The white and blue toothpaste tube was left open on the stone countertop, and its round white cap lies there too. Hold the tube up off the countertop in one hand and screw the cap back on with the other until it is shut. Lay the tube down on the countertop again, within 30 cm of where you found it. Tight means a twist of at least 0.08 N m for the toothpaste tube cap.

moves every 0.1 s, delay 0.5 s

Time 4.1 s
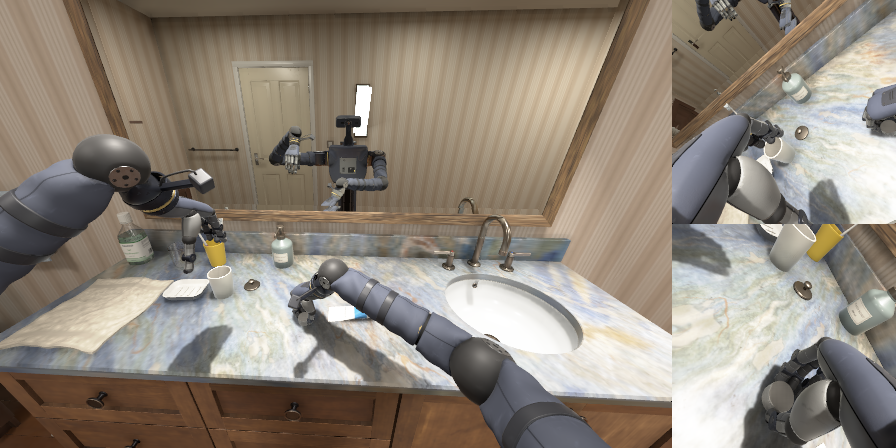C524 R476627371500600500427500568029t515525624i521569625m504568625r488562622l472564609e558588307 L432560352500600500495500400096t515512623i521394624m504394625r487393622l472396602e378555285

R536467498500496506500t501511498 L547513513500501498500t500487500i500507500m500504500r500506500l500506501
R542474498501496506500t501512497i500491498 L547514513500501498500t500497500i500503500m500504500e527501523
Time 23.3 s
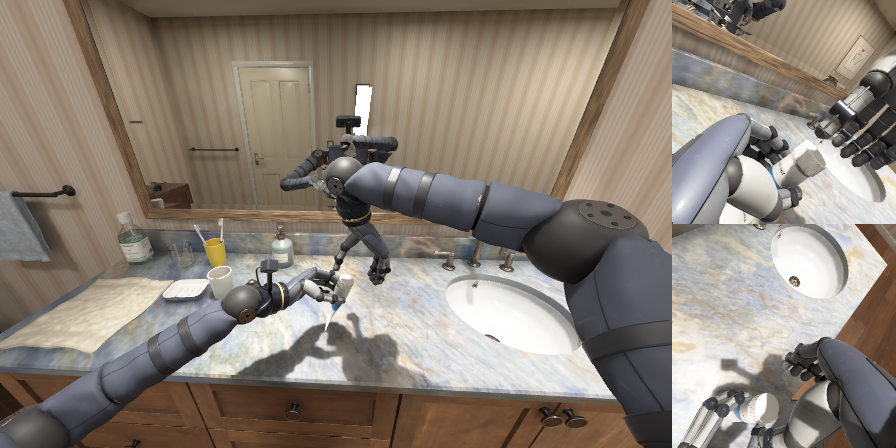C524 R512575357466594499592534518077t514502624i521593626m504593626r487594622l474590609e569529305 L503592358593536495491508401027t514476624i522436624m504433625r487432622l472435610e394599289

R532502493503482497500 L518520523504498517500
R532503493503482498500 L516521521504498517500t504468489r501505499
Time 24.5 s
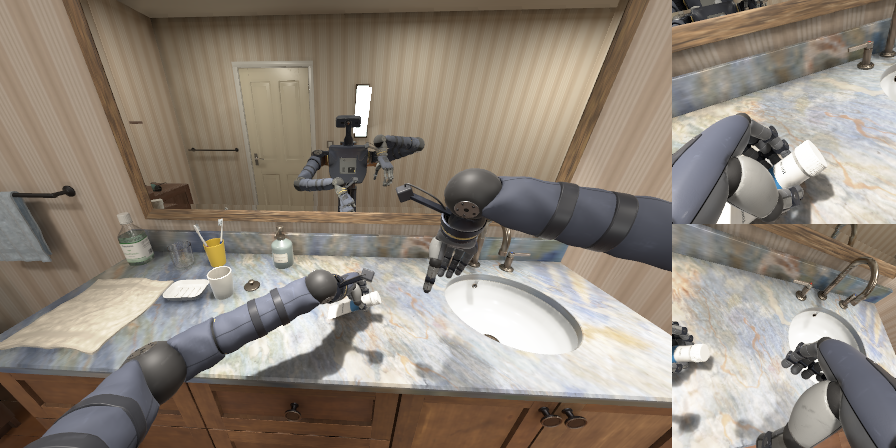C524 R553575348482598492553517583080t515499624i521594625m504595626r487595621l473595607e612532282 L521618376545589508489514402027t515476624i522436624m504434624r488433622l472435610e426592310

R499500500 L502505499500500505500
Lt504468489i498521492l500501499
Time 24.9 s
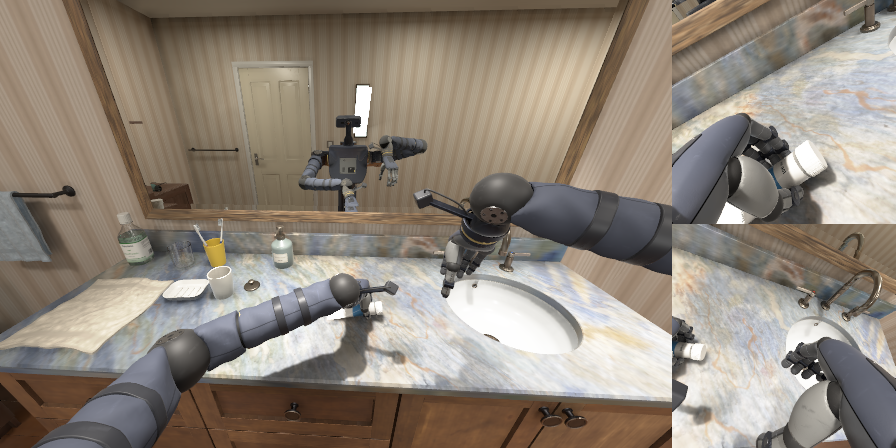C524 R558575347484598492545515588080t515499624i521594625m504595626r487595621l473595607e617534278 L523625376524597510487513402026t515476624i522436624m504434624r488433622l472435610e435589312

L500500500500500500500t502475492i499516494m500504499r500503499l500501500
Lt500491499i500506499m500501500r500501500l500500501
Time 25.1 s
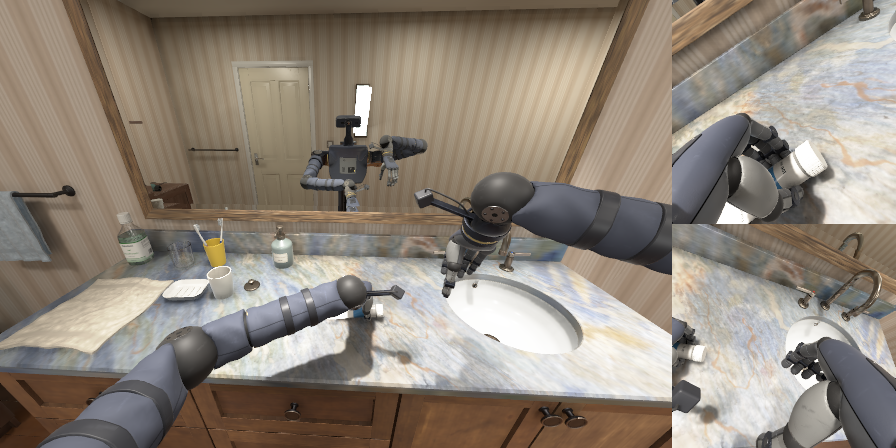C524 R559575347484598492545515588080t515499624i521594625m504595626r487595621l473595607e617534277 L524627376518598510486513402026t515476624i522436624m504434624r488433622l472435610e438588313

Lt500501500i501500500m500499500r500499500l500499500
Lt500502500i501498500m500498500r500497500l500497500
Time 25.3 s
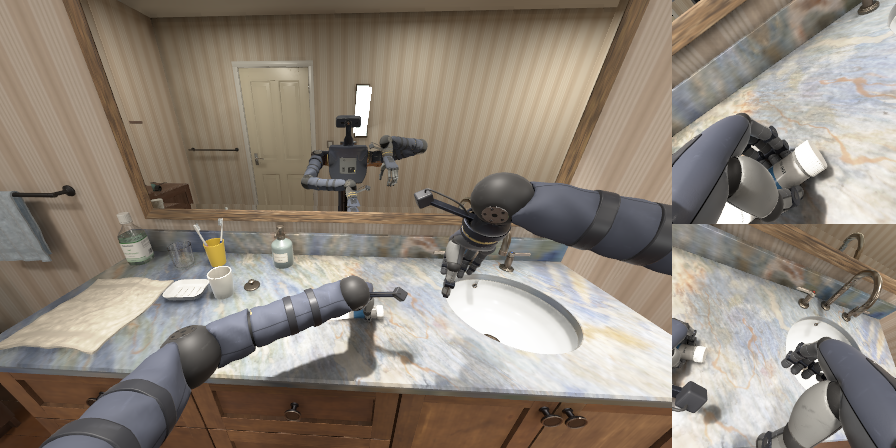C524 R558575347485598492545515588080t515499624i521594625m504595626r487595621l473595607e617534278 L524627376516598510486513402026t516476624i522436624m504434624r488433622l472436609e439588313

Lt500502500i500497500m500497500r500496500l500496500
Lt500502500i500497500m500496500r500496500l500495500
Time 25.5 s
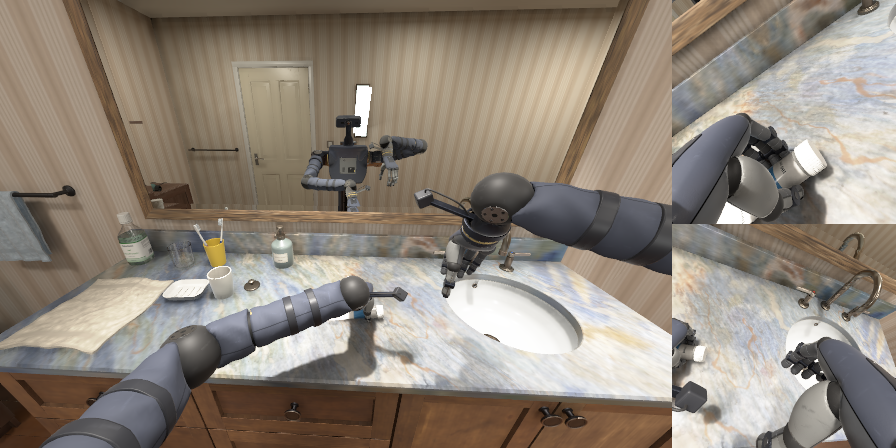C524 R559575347485598492545515588080t515499624i521594625m504595626r487595621l473595607e617534277 L524627376516598510486513402026t516476624i521435624m504434624r488433622l472436609e439588313

Lt499509499i500488500m500489500r500489500l500484500
Lt499510499
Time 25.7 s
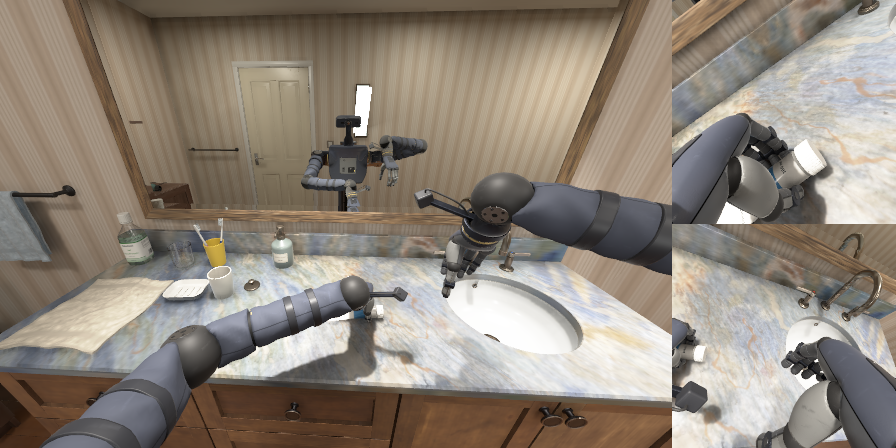C524 R559575347484598492545515588080t515499624i521594625m504595626r487595621l473595607e617534278 L524627376516598510486513402027t516477624i520435625m504434625r488433622l472437609e439588313

Lt499509499i500492500l500490500
hold
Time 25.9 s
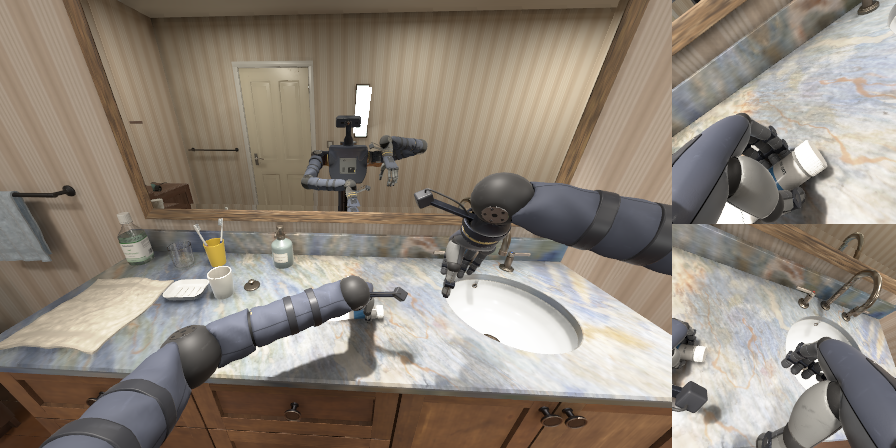C524 R559575347484598492545515588080t515499624i521594625m504595626r487595621l473595607e617534278 L524627376516598510486513402032t516480625i521433625m504432625r488431622l472435609e439588313

L500498500t500504500i500496500m500496500r500497500l500496500
L500489500t500512500i500488500m500488500r500489500l500490499
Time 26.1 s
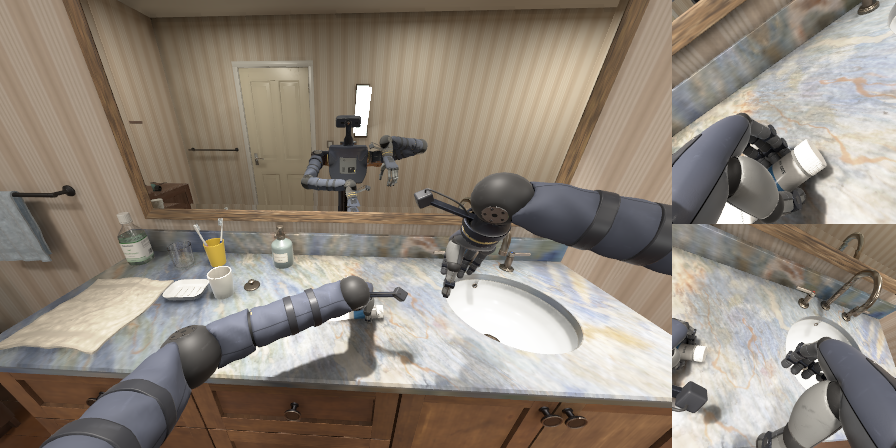C524 R559575347484598492545515588080t515499624i521594625m504595626r487595621l473595607e617534277 L524628376516598510486513402035t516480625i521431625m504430625r488429622l472432609e439588313

L499477500i500486500m500486500r500487500l500488498
L498465499t500507500r500490500
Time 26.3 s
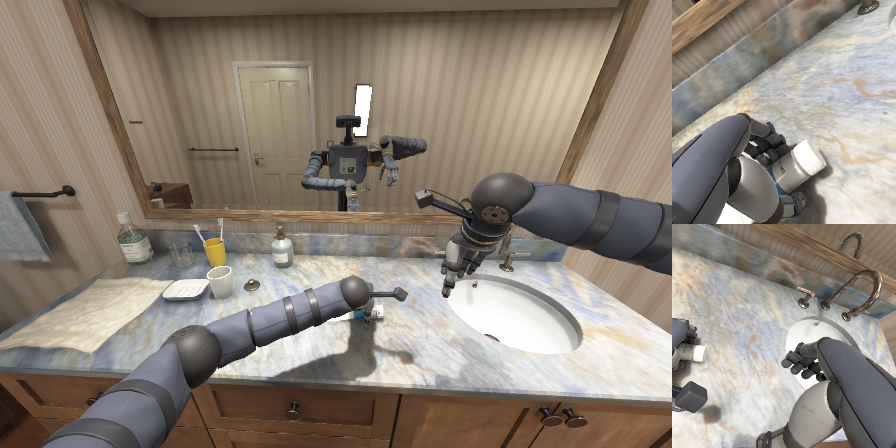C524 R559575347484598492545515588080t515499624i521594625m504595626r487595621l473595607e617534278 L524627376516598510486513402052t515488624i521421625m504421625r488420622l472419609e439588313

L496458499t500501500m500496500e496478506
L490455499l500498499e491477505
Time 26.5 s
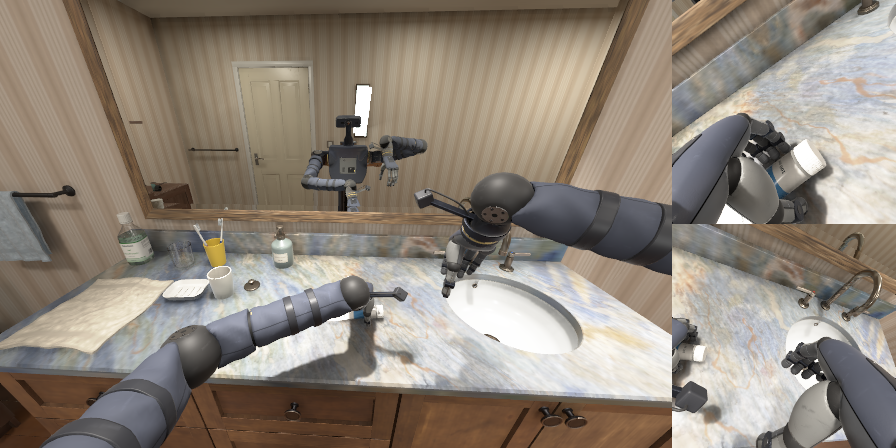C524 R559575347484598492545515588080t515499624i521594625m504595626r487595621l473595607e617534278 L524627376516598510486513402055t515490624i521420625m504421625r488419622l472418609e439588313

L484457498e486479503
L480463497e484482502
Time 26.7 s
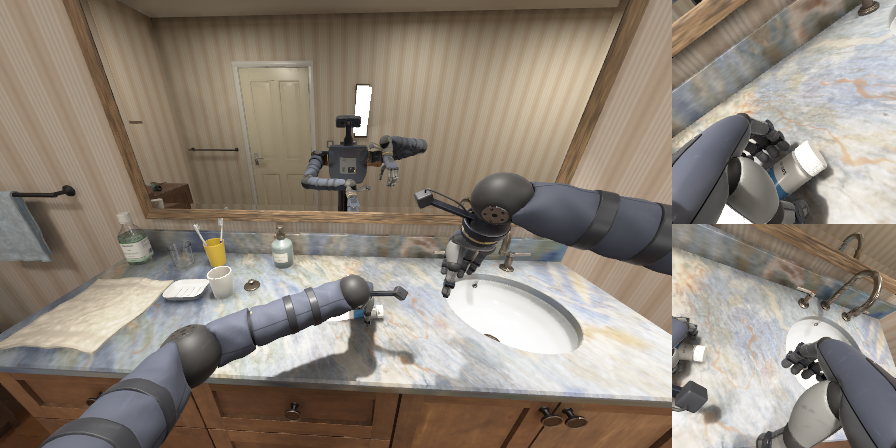C524 R559575347484598492545515588080t515499624i521594625m504595626r487595621l473595607e617534277 L524624376516598510486513402070t515498624i521412625m504413625r488412622l472410609e438586314

L479470497
L481477497
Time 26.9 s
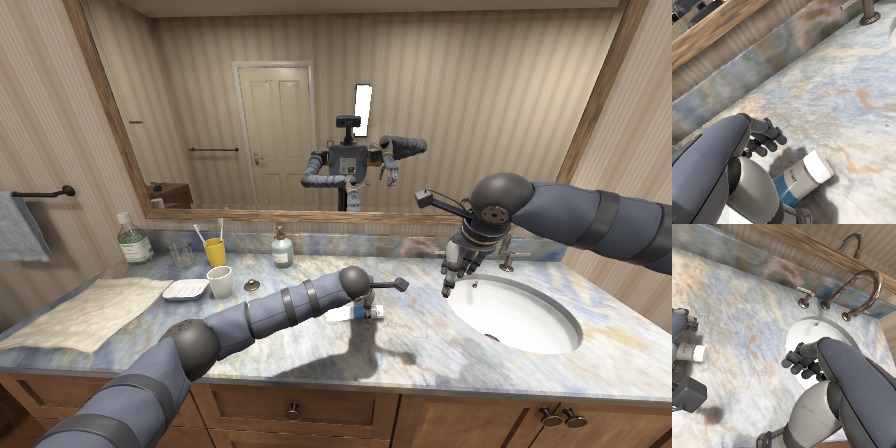C524 R558575347484598492545515588080t515499624i521594625m504595626r487595621l473595607e617534277 L523616376516598510486513402080t515501624i521406625m504406625r488406622l472406608e438581315

L486483498
L492491498
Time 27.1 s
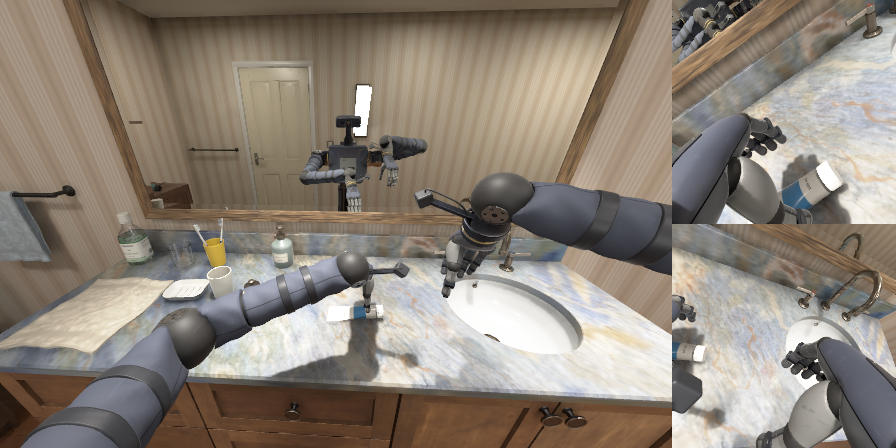C524 R558575347484598492545515588080t515499624i521594625m504595626r487595621l473595607e617534278 L522609376516598511486513402080t515501624i521406625m504406625r488405622l473406608e436579315

hold
hold
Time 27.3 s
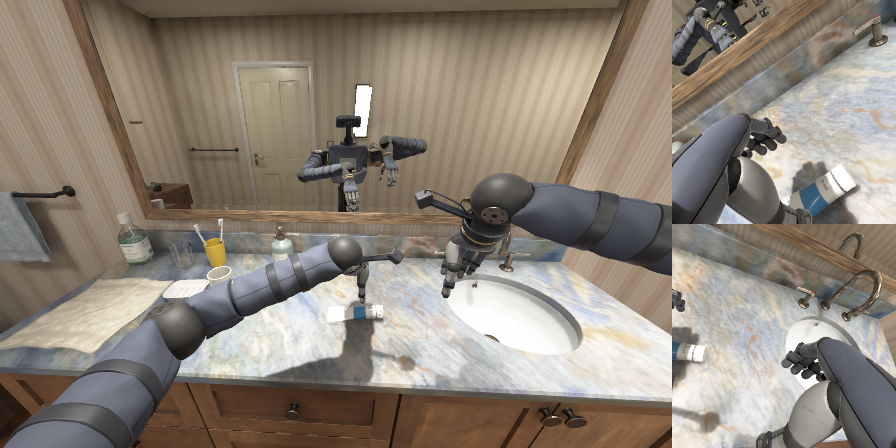C524 R558575347484598492545515588080t515499624i521594625m504595626r487595621l473595607e617534278 L517600375516598511486513402080t515501624i521405625m504406625r488405622l473407608e433575316

hold
L500500500
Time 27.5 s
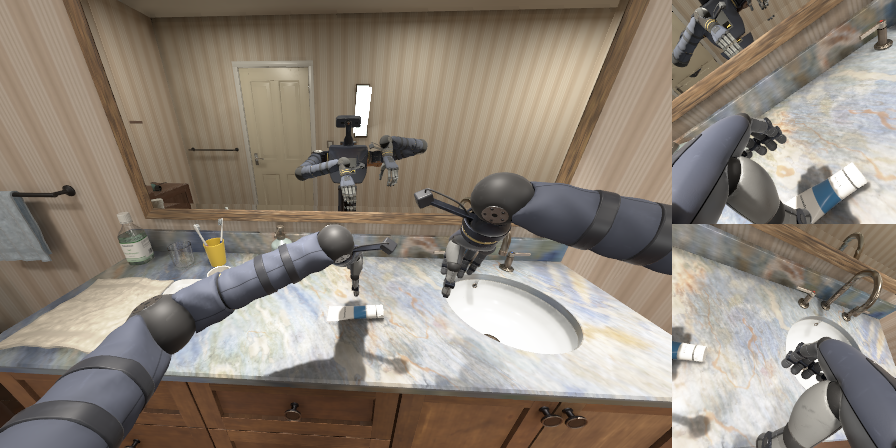C524 R559575347484598492545515588080t515499624i521594625m504595626r487595621l473595607e617534278 L513595375516598511486513402080t515501624i521405625m504406625r488405622l473407608e429573316

hold
hold
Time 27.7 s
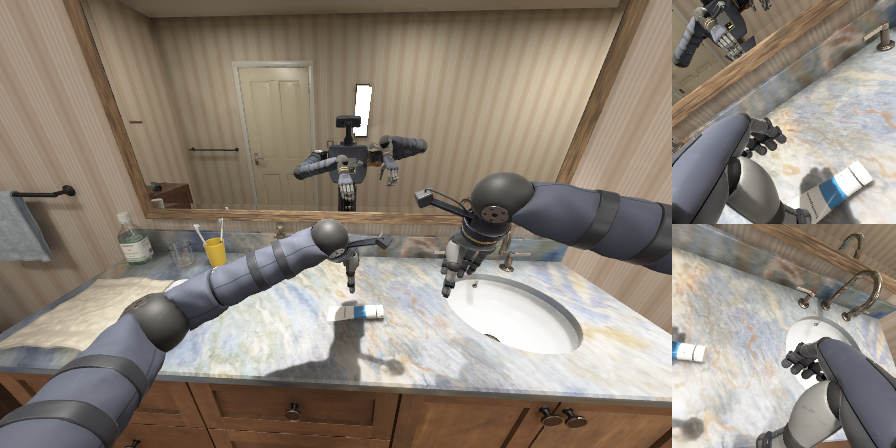C524 R559575347484598492545515588080t515499624i521594625m504595626r487595621l473595607e617534278 L511592374516598510486513402080t515501624i521405625m504406625r488405622l473407608e428572316

hold
hold
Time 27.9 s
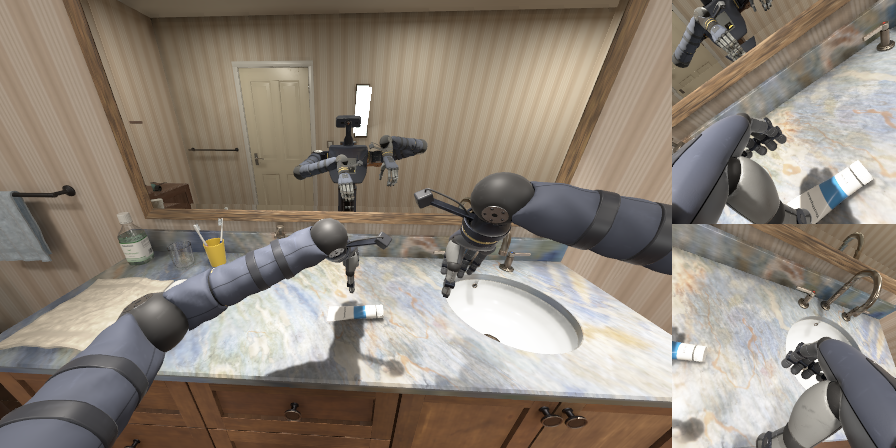C524 R559575347484598492545515588080t515499624i521594625m504595626r487595621l473595607e617534278 L511593374516598510486513402080t515501624i521405625m504406625r488405622l473407608e428572315

hold
hold
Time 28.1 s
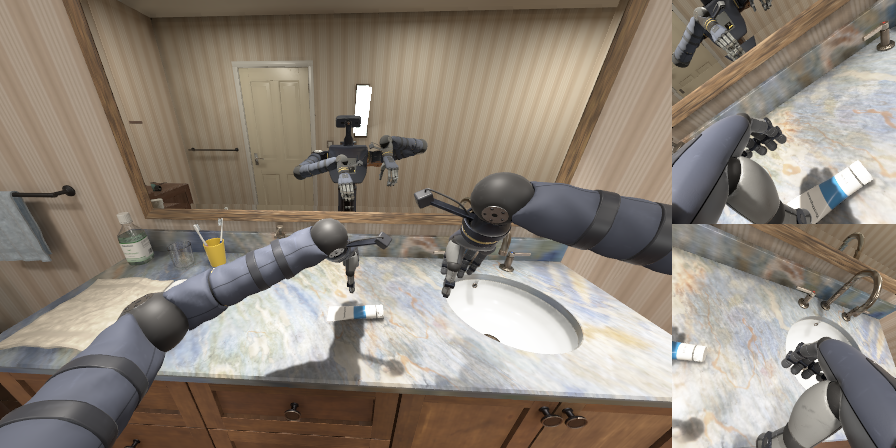C524 R559575347484598492545515588080t515499624i521594625m504595626r487595621l473595607e617534277 L511593374516598510486513402080t515501624i521405625m504406625r488405622l473407608e428572315

hold
hold
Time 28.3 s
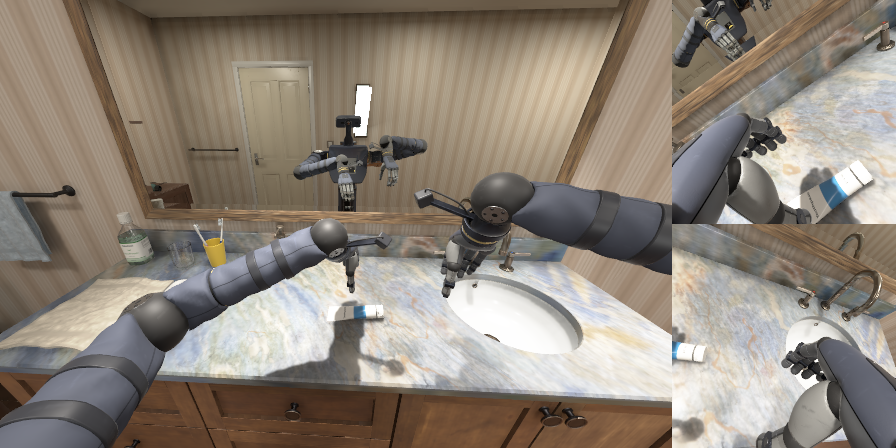C524 R559575347484598492545515588080t515499624i521594625m504595626r487595621l473595607e617534278 L511593374516598510486513402080t515501624i521405625m504406625r488405622l473407608e428572315

hold
hold
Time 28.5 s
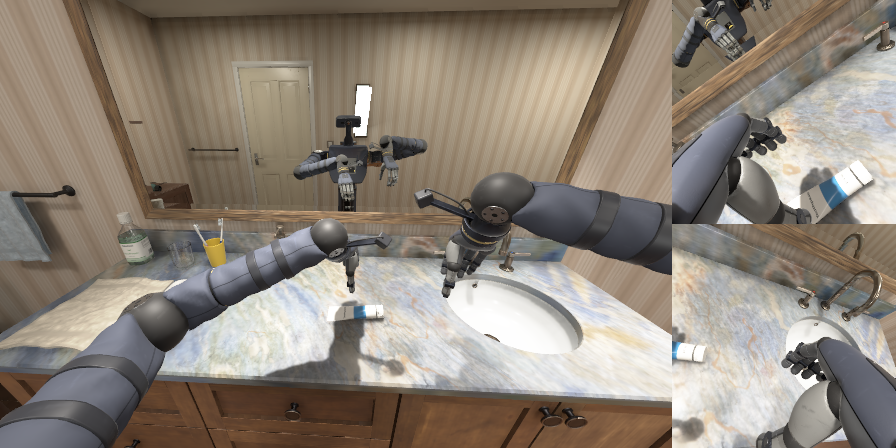C524 R559575347484598492545515588080t515499624i521594625m504595626r487595621l473595607e617534278 L511593374516598510486513402080t515501624i521405625m504406625r488405622l473407608e428572315

done
